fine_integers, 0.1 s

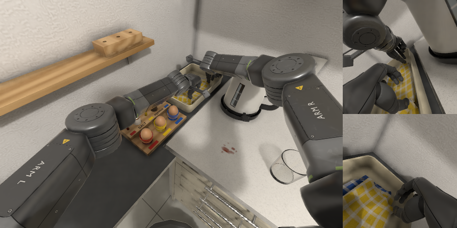R 723 -361 44, 17 -11 -98, 73 -65 20, 12, tips 15 33 124, 24 60 125, 6 60 125, -10 40 66, -21 39 59. L 629 -239 52, 28 -18 -94, -70 63 -33, 42, tips 15 -18 125, 24 -75 125, 6 -75 125, -10 -41 65, -21 -39 60. Base. Head -11 46. Camera 81 -19 521, 67 -14 -73, -20 -98 0
72323,-36096,4404,27036,12234,1661,1163,1533,3305,12389,2380,5952,12519,632,5985,12499,-1042,4002,6571,-2126,3917,5941,62877,-23863,5173,-11994,26697,-4168,4209,1514,-1828,12456,2386,-7546,12527,632,-7527,12497,-994,-4067,6535,-2148,-3869,5980,0,0,0,-1994,8010

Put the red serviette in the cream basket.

72289,-36150,3328,27001,12210,1657,783,1533,3605,12289,2380,5752,12419,632,5785,12399,-947,4003,6592,-2026,3917,5941,62919,-23870,4116,-11983,26625,-4334,4205,1504,-1756,12449,2425,-7548,12577,628,-7533,12493,-997,-4069,6551,-2121,-3871,5982,-6,5,1,-2005,8030
